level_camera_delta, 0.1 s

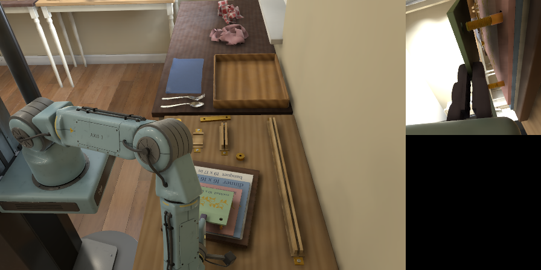R -28 749 510, 24 12 96, -3 99 -11, 4. Base. Camera 819, -2 65 76, 100 4 0

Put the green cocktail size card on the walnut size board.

R500507500500500500496 B500500500
